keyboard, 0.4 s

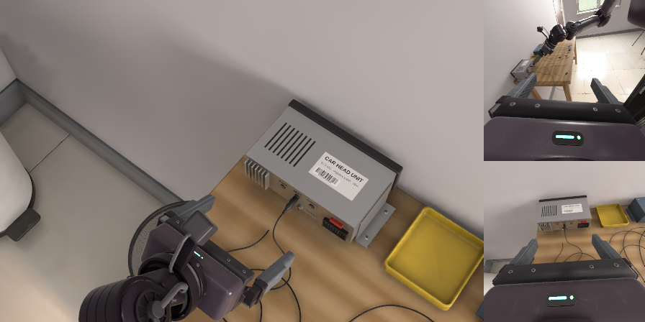R -20 727 307, 51 57 64, 78 0 -62, 109. L -474 591 344, 85 28 -45, -52 25 -82, 110. Camera 1661, -3 87 49, 100 3 0

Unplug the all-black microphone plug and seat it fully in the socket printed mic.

R> a4 r5 s4
